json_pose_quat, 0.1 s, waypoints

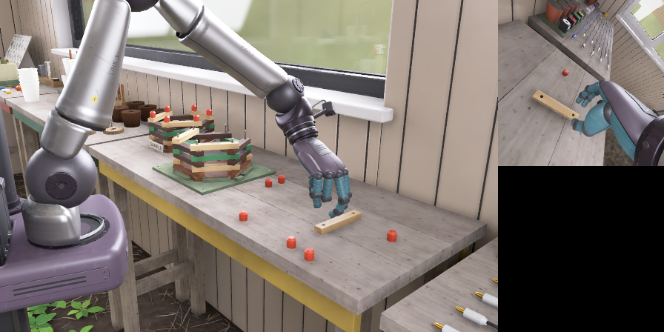R 537 -92 54, 0 0 -100, 28 -96 0, 33, tips 15 23 124, 23 71 125, 6 71 125, -10 40 66, -22 39 60. Base. Camera 91 -819 422, 34 88 -32, 93 -36 -1
{"arm": {"position": [0.537, -0.092, 0.054], "rotation": [0.002, -0.990, -0.143, 0.001], "gripper": 0.033, "thumb": [0.015, 0.023, 0.124], "index": [0.023, 0.071, 0.125], "middle": [0.006, 0.071, 0.125], "ring": [-0.010, 0.040, 0.066], "little": [-0.022, 0.039, 0.060]}, "base": [0.000, 0.000, 0.000]}

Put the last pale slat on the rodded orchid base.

{"arm": {"position": [0.536, -0.091, 0.026], "little": [-0.021, 0.039, 0.060]}, "base": [-0.001, 0.000, 0.000]}
